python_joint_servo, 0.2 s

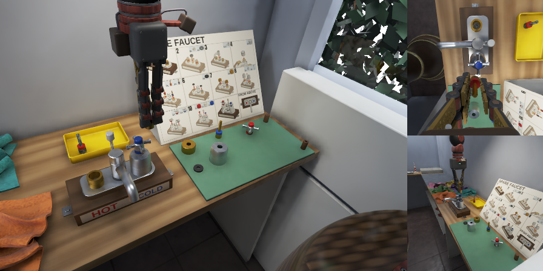R joints -31 10 36 97 -1 37 -79, 476 265 1073, 1 -1 -100, 93 36 1, 18. Torso joints 380. Camera 57 256 1350, 76 -20 -62, -19 -98 9
arm.servo_j([-0.542, 0.178, 0.622, 1.694, -0.020, 0.638, -1.379])
arm.gripper.move(0.018)
torso.move(0.380)

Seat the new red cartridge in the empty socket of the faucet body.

arm.servo_j([-0.639, 0.209, 0.604, 1.652, -0.006, 0.667, -1.295])
arm.gripper.move(0.012)
